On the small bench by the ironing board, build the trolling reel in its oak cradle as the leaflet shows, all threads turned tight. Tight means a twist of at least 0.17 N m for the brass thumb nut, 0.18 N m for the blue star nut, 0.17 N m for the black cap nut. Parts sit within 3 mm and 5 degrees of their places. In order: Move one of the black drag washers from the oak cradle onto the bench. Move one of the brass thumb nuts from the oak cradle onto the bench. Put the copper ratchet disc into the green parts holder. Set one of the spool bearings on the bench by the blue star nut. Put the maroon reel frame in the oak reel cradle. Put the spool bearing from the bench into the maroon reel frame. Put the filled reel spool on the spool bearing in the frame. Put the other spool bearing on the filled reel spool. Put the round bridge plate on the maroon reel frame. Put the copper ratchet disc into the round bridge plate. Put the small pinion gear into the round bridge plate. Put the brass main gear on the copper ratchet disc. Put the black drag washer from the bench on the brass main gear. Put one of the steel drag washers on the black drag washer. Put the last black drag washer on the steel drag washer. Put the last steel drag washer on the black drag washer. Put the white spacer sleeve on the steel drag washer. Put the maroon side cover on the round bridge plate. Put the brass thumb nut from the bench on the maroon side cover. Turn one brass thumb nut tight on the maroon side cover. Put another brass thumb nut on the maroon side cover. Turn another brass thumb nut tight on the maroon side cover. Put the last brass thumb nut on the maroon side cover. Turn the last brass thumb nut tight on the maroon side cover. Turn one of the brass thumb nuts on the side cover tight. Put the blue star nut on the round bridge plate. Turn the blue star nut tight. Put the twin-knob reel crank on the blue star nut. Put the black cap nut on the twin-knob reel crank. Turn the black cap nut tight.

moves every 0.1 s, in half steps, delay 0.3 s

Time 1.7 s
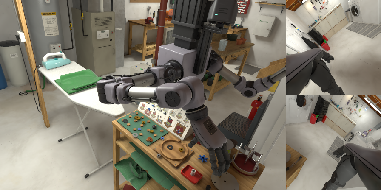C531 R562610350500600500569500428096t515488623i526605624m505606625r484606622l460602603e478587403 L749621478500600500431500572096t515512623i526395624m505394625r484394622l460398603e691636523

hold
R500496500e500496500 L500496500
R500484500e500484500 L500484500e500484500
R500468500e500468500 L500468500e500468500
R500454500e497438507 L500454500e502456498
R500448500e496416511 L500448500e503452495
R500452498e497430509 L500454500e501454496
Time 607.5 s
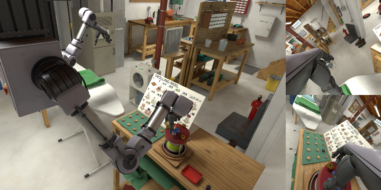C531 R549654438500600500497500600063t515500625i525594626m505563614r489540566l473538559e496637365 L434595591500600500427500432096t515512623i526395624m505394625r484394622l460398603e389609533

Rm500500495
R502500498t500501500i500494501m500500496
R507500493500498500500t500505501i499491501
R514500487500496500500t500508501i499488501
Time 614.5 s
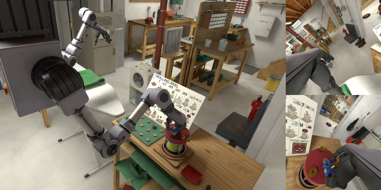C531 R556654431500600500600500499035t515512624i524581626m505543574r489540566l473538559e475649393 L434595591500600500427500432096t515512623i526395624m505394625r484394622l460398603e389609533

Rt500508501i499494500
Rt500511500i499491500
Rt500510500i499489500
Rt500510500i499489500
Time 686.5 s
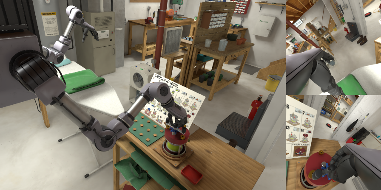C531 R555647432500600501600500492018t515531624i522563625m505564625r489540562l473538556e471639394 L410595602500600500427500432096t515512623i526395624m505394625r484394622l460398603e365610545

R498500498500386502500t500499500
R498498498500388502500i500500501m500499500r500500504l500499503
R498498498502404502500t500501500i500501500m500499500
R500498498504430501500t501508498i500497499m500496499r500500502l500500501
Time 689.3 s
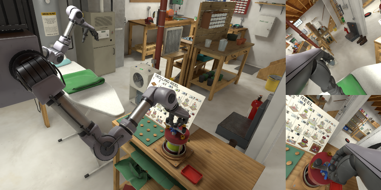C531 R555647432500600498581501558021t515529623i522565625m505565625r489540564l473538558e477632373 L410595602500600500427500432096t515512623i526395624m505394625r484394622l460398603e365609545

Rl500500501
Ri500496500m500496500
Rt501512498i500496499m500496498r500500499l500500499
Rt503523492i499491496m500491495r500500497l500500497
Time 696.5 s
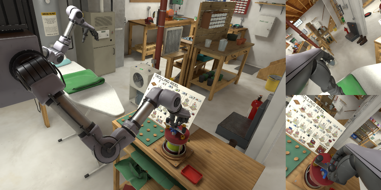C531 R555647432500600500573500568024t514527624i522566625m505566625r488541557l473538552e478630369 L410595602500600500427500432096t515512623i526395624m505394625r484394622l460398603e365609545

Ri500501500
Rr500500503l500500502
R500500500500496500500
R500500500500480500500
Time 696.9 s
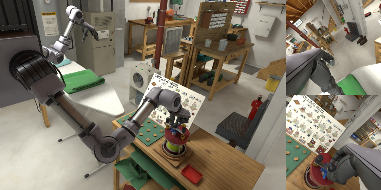C531 R555647432500600500573500568025t515527624i522566625m505567625r489540564l473537558e478630369 L410595602500600500427500432096t515512623i526395624m505394625r484394622l460398603e365609545

R500500500500460500500
R502500498500440500500
R502500498500428500500
R502498498502434500500
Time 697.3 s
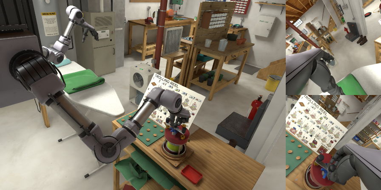C531 R555647432500600500566500575025t515527624i522567625m505567625r489540566l473537559e479629369 L410595602500600500427500432096t515512623i526395624m505394625r484394622l460398603e365609545

R500498500502448500500t500501500i500499500m500498500
R500498500500470500500t500504500i500496500m500495500
Rm500495500
Rt500504500i500495500m500495500
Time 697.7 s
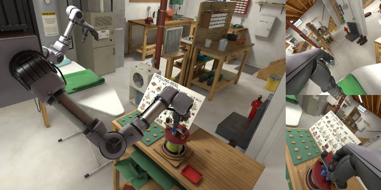C531 R555647432500600500526500597025t515527624i522567625m505567625r489540566l473537559e484623368 L410595602500600500427500432096t515512623i526395624m505394625r484394622l460398603e365609545

Rt500499500i500495500
Rt501509498i500496499m500495498r500500499l500500499
Rt502520493i499492497m500491495r500500497l500500498
Rt503526491i499490496m500489494l500500497
R500500500500504500500t502522492i499491496m500490495r500500497
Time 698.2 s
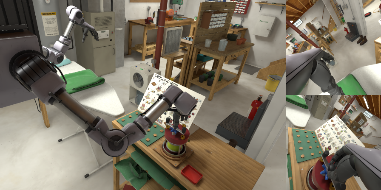C531 R555647432500600500517500599018t515529624i522562626m505562626r489540566l473537559e486621370 L410595602500600500427500432096t515512623i526395624m505394625r484394622l460398603e365609545

R500500500500522500500t502522492i499490496m500489495r500500497l500500498
R500500500500546500500t502519494i499492498m500491497l500500498
R500500500500572500500t502517495r500500497l500500498
R500500500500586500500i499493498r500501497l500500498
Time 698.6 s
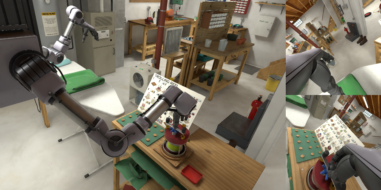C531 R555647432500600500520500598014t515531624i522561625m505561625r489540563l473537556e486622370 L410595602500600500427500432096t515512623i526395624m505394625r484394622l460398603e365609545

R500500500500580500500t504516495m500491496l500501498
R502500500500564500500t505515496i500494498m500491496r500501497l500501498
R502500500500538500500t507516495r500501498l500501498
Rt507518495i499494498m500490496
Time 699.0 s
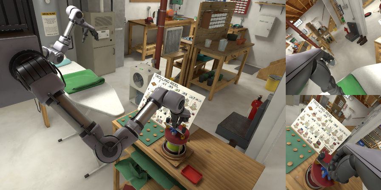C531 R555647432500600500565500576015t512531624i522561625m505561626r488541559l473538554e480627367 L410595602500600500427500432096t515512623i526395624m505394625r484394622l460398603e365609545

Rt508519494i499493498r500501499l500501499
Rr500501499
Rt505514496i499493498m500494497
Rt501505499i500498499m500498499
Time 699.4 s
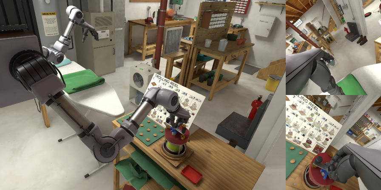C531 R555647432500600500581500559015t513531624i522562625m505560625r488542557l473539552e477632371 L410595602500600500427500432096t515512623i526395624m505394625r484394622l460398603e365609545

Rt499500500i500500499m500501500r500499501l500499500
Rt500499500i500501500
Rm500501500
Rt501499500i500501500m500501500
Rt501497500i500503500m500503500
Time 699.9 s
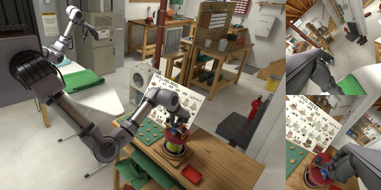C531 R555647432500600500581500559017t512530624i522563625m505561625r488542556l473539551e477632371 L410595602500600500427500432096t515512623i526395624m505394625r484394622l460398603e365609545

Rm500504500
hold
Rm500503500r500499503l500500503
Rt501500500m500501500r500499505l500499505
Rt502500500r500499506l500500506
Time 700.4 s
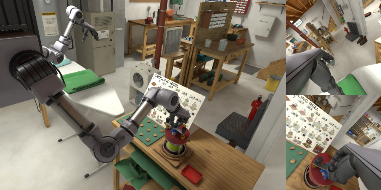C531 R555647432500600500581500559024t513527624i522566625m505565625r488542557l473538551e477632372 L410595602500600500427500432096t515512623i526395624m505394625r484394622l460398603e365609545

Rr500499506l500499505
Rl500500503
Rr500500503
R500500500500496500500l500500501
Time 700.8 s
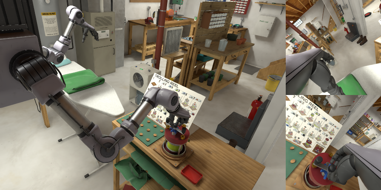C531 R555647432500600500581500559025t514526624i522567625m505567625r489540562l473538557e477632372 L410595602500600500427500432096t515512623i526395624m505394625r484394622l460398603e365609545

R500500500500476500500
R500500500500452500500
R500498498500440500500
R500498500500442500500t500502500i500499500m500498500
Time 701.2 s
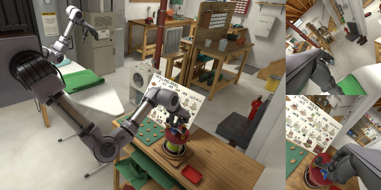C531 R555647432500600500579500562025t515526624i522567625m505567625r489540566l473538559e477631371 L410595602500600500427500432096t515512623i526395624m505394625r484394622l460398603e365609545

R500498500502462500500t500505500i500496500m500495500
Rm500495500
R500500500500498500500t500505500i500495500m500495500
Rt500501500i500499500m500499500
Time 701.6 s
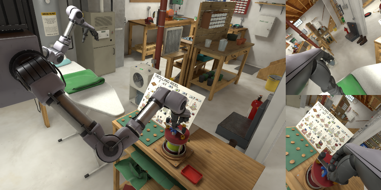C531 R555647432500600500549500587024t515527624i522566625m505566625r489540566l473537559e481626367 L410595602500600500427500432096t515512623i526395624m505394625r484394622l460398603e365609545

Rt501512496i500495498m500494497r500500499l500500499
R500502500500504500500t503523492i499491497m500490495r500500497l500500497
R500500500500524500500t503526490i499489496m500488494
R500500500500548500500i499488496r500500497
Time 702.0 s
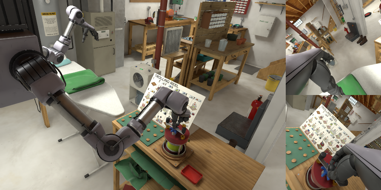C531 R555647432500600500547500588018t515529625i522563625m505562626r489540566l473537559e482625367 L410595602500600500427500432096t515512623i526395624m505394625r484394622l460398603e365609545

R500500502500572500500r500500497l500500498
R502500502500586500500m500488495l500500498
R502500500500578500500t506523491i499490497r500500497l500500498
R502498498498562498500t509522492i499492497m500488495r500501497l500500498
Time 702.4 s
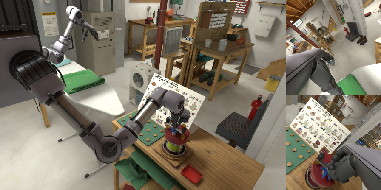C531 R555647432500600500566500575014t513532624i522561625m505561625r489540563l473537557e480627367 L410595602500600500427500432096t515512623i526395624m505394625r484394622l460398603e365609545

R502498498498538498500t511521493i499493498m500489495l500501498
Rt510519494m500491497r500501497l500501498
Rt509518494m500493497r500501498l500501498
Rm500494498
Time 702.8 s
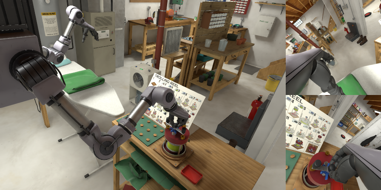C531 R555647432500600500594500533014t510532623i522562625m505560625r488541559l473538554e474635378 L410595602500600500427500432096t515512623i526395624m505394625r484394622l460398603e365609545

Rt507513496i499493498m500496498
Rt502505499i500497499m500499499
Rt500499500i500501500m500501500r500499501l500500501
hold
Rt501500500i500501500
Rt501500500i500501500m500501500
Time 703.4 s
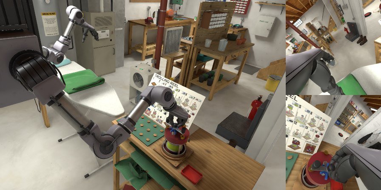C531 R555647432501600500595499531015t511531624i522563625m505560625r488542557l473539552e474636381 L410595602500600500427500432096t515512623i526395624m505394625r484394622l460398603e365609545

Rt501498500i500503500m500503500
Rt501497500i500504500m500504500
Ri500502500
Rm500503500r500500502l500499501
Rt502500500r500499505l500499504
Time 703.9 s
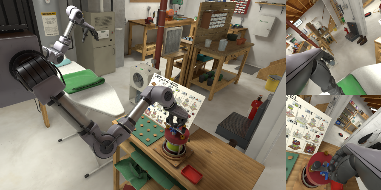C531 R555647432500600500595500531021t511528624i522566625m505563625r488541557l473539553e474636381 L410595602500600500427500432096t515512623i526395624m505394625r484394622l460398603e365609545

Rr500499506l500499505
Rt502500500r500499506l500500505
Rt502500500
Rl500500502
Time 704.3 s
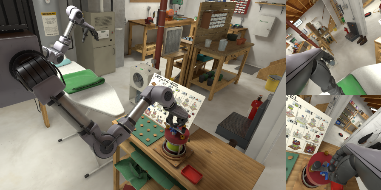C531 R555647432500600500595500531025t513527624i522567625m505566625r489540561l473538555e474636381 L410595602500600500427500432096t515512623i526395624m505394625r484394622l460398603e365609545

R500500500500496500500r500500501
R500502500500476500500
R500502500500452500500
R500500498500426500500
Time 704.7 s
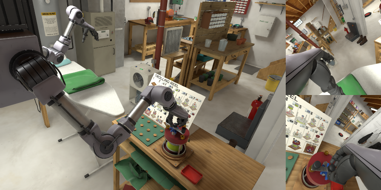C531 R555647432500600500595500531025t515527624i522567625m505566625r489540565l473538559e474636381 L410595602500600500427500432096t515512623i526395624m505394625r484394622l460398603e365609545

R500498500500408502500
R500498498500400502500
R500496500502402500500
R500498500502414500500
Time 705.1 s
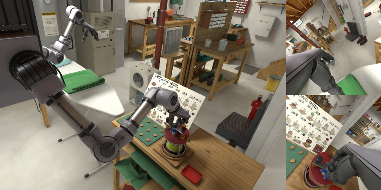C531 R555647432500600499575500566025t515527624i522567625m505566625r489540566l473538559e477632372 L410595602500600500427500432096t515512623i526395624m505394625r484394622l460398603e365609545

R500498500502432502500t500501500i500498500m500499500
R498498500502462502500t500504500i500495500m500496500
hold
R500500500500498500500t500504500i499495500m500496500
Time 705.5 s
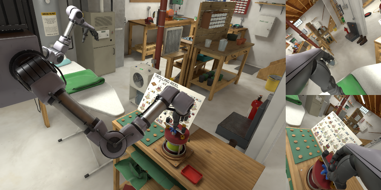C531 R555647432500600499520501598025t515527624i522567625m505566625r489540566l473538559e484623369 L410595602500600500427500432096t515512623i526395624m505394625r484394622l460398603e365609545

Rt500504500i500499500m500501500
Rt500505499i500496499m500497499
Rt502517495i499491497m500492497r500501498l500500498
Rt502523491i499487495m500488495r500500497
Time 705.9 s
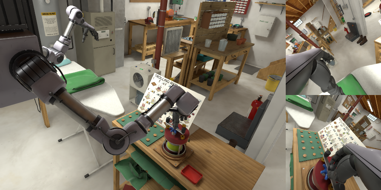C531 R555647432500600500509500600018t515530624i522563626m505563625r489540566l473538559e487621372 L410595602500600500427500432096t515512623i526395624m505394625r484394622l460398603e365609545

R500500500500504500500t502517494i499490497m500492497l500500497
R500500500500522500500t501518494i499489497m500492497r500500497
R500500500500546500500r500500497l500500498
R500500500500572500500t502518494l500500498
R502500500500584500500i499490497r500500497l500500498
R502500500500578498500
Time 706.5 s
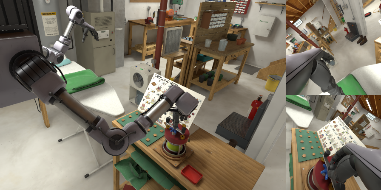C531 R555647432500600500515500599015t515532624i522561625m505562625r489540563l473538556e486621370 L410595602500600500427500432096t515512623i526395624m505394625r484394622l460398603e365609545

R502500500500566498500t508518494m500490496r500501497l500501498
R500500500500538500500
Rt509517495i499489496m500493497r500501498l500501498
Rt508516495i499490496r500501499l500501498
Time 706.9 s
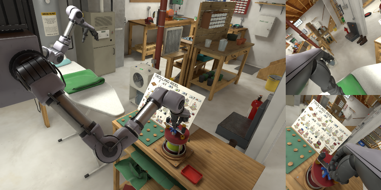C531 R555647432500600500564500577015t510532624i522561626m505562625r489540559l473538554e479628368 L410595602500600500427500432096t515512623i526395624m505394625r484394622l460398603e365609545

R500500500m500494497r500501499
Rt505512497i499493498m500495498
Rt501504499i500498500m500498500l500500501
Rt498500500i500501500m500500501r500499501
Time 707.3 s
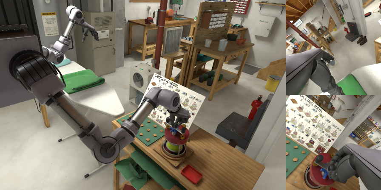C531 R555647432500600500575500566015t514531624i522561625m505561625r488542556l472539551e478630370 L410595602500600500427500432096t515512623i526395624m505394625r484394622l460398603e365609545

Rt499500500m500501500
Rt499499500i500501500
Ri500501500m500501499
Rt500497500i500503500m500503500
Rt500496500i500504500m500504500
Rt500497500i500503500m500502500
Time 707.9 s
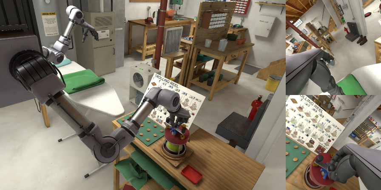C531 R555647432500600500576500566019t512529624i522564626m505563625r488541557l472539552e478631370 L410595602500600500427500432096t515512623i526395624m505394625r484394622l460398603e365609545

Rt501499500i500502500m500501500r500499503l500499503
Rt502501500r500499506l500499504
Rl500499505
Rr500500505l500499504
Rt501500500r500500503
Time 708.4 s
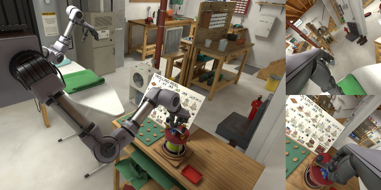C531 R555647432500600500576500566026t512526624i522567626m505566625r488541558l473539553e478631370 L410595602500600500427500432096t515512623i526395624m505394625r484394622l460398603e365609545

Rr500500503l500500502
R500500500500498500500
R500500500500484500500
R500500500500466500500i500499499
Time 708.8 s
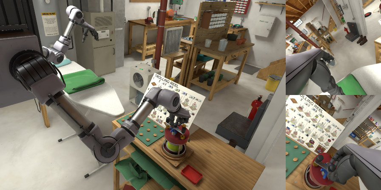C531 R555647432500600500576500566025t514527624i522568626m505566625r489540564l473537558e478631370 L410595602500600500427500432096t515512623i526395624m505394625r484394622l460398603e365609545

R500498500500446500500
R500498500500438500500
R500498500502440500500
R500500498502454500500t500502500m500499500
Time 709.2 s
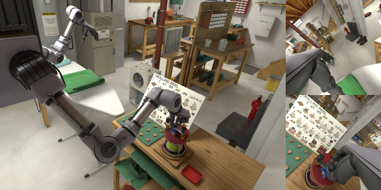C531 R555647432500600500567500574025t515527624i522567626m505566625r489540566l473538559e479629368 L410595602500600500427500432096t515512623i526395624m505394625r484394622l460398603e365609545

R500500498500474502500t500505500i500497500m500495500
hold
Rt500504500m500495500
R500500500500500500500t500499500i500497501m500499500
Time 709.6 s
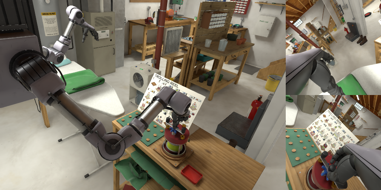C531 R555647432501600500532500595024t515527624i522566625m505566625r489540566l473538559e483623367 L410595602500600500427500432096t515512623i526395624m505394625r484394622l460398603e365609545

Ri500497501
Ri500496500m500500499
Rt501513497i500496498m500494498r500500499l500500499
Rt502521493i499492496m500490496r500500497l500500497
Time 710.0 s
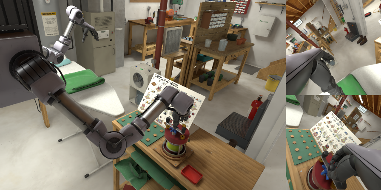C531 R555647432500600500528500596019t515530625i522563626m505563626r489540566l473538559e484623368 L410595602500600500427500432096t515512623i526395624m505394625r484394622l460398603e365609545

Rt502518495i500494497m500491497
R500500500500504500500t502517494i499493497m500491496r500500497
R500500502500526500500t502516495r500500497l500500498
R500500502500554500500l500500498
R500500502500582500500r500500497l500500498
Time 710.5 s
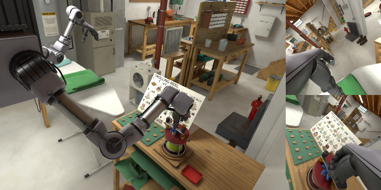C531 R555647432500600500529500596015t515532624i522562625m505562625r489540563l473538557e484623368 L410595602500600500427500432096t515512623i526395624m505394625r484394622l460398603e365609545

R500500500500596498500t505519494m500490496r500501497l500500498
R500500502500592498500t506521493i499491498m500489496l500501498
R500500502500574500500t506523492i499490497m500488495r500501497l500501498
R502500500500542500500t507524491m500487494r500501498l500501498
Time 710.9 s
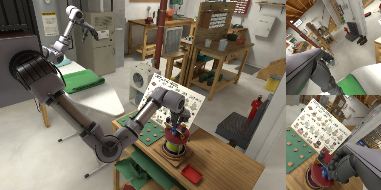C531 R555647432499600500566500575015t512532624i522562624m505562625r489540560l473538555e480627368 L410595602500600500427500432096t515512623i526395624m505394625r484394622l460398603e365609545

R502500498498516500500t509523492i499492497
Rt510522493i499493498m500488495r500501499l500501499
Rt509520493i499491497m500490496r500501499l500501499
Rm500491496r500501499
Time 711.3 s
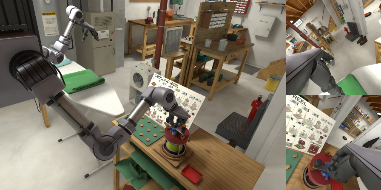C531 R555647432500600501591500540014t510532624i522561625m505562625r488541557l473539552e474635377 L410595602500600500427500432096t515512623i526395624m505394625r484394622l460398603e365609545

Rt508519493m500492496
Rt504510497i500495498m500496498
Rt499500500i500500501m500499500
Ri500501500m500501500
Rt500499500i500501500
Rm500501500
